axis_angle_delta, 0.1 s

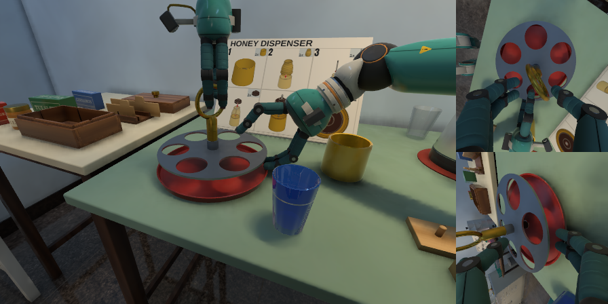R 574 -79 62, 14 76 -64, -12 -63 -77, 76, tips 0 -47 146, 12 46 147, -12 46 147. L 580 2 161, 0 -1 -100, 100 -2 0, 51, tips 0 40 145, 12 -28 146, -12 -28 146. Base. Head -2 27. Camera 194 -3 241, 89 -4 -45, -4 -100 0

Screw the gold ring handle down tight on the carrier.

right position: -0.1 -0.1 -0.7; rotation: 0.13 0.99 0.05 0.2; gripper: 8.5; thumb: 0.0 0.0 0.0; index: 0.0 0.9 -0.1; middle: 0.0 0.8 0.0
left position: 0.5 0.2 -0.2; gripper: 4.3; thumb: 0.0 -0.7 0.0; index: 0.0 0.4 0.0; middle: 0.0 0.4 0.0
base: 0.0 0.0 0.0
